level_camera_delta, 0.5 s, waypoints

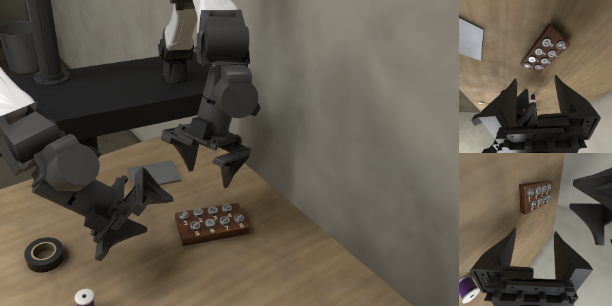R -83 553 554, 82 57 5, 56 -81 18, 75. L 8 529 638, -20 93 -32, 86 0 -52, 75. Camera 1444, 5 60 80, 100 -8 0

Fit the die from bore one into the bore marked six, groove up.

done
